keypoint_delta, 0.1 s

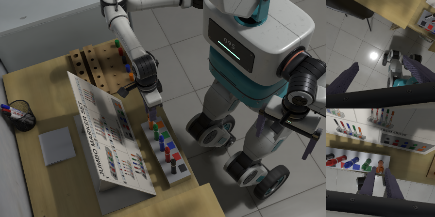R -117 1265 804, -1 100 0, -40 0 92, 25. L 269 1092 583, 0 100 0, -84 0 54, 128. Base. Camera 1398, -5 84 55, 100 6 0

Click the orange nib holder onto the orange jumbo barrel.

R500500500504500491496500509 L500500500 B500500500
